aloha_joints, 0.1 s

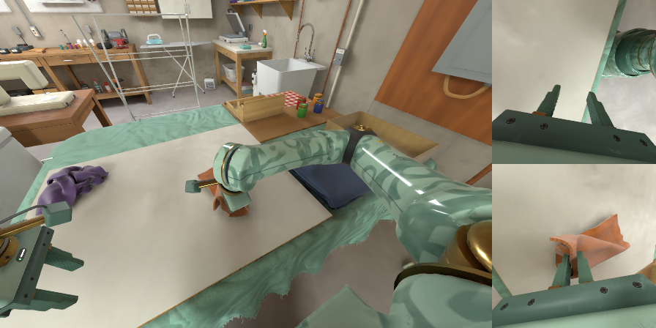R joints 84 39 -81 130 93 -118 35, 462 -130 909, 43 1 -90, 90 1 43, 13. L joints 77 53 -58 131 135 -127 29, 389 194 951, -1 -13 -99, -100 0 1, 51. Torso joints 258. Base. Head -28 42. Camera 174 -39 1300, 66 -35 -67, -47 -88 0
[1.351, 0.923, -1.013, 2.288, 2.351, -2.211, 0.513, 0.46, 1.473, 0.686, -1.406, 2.271, 1.632, -2.057, 0.615, 0.12, 0.258, 0.000, 0.000, 0.000, -0.488, 0.732]

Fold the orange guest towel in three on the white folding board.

[1.350, 0.923, -1.013, 2.288, 2.351, -2.211, 0.513, 0.46, 1.474, 0.686, -1.406, 2.271, 1.633, -2.057, 0.614, 0.07, 0.259, 0.000, 0.000, 0.000, -0.486, 0.732]
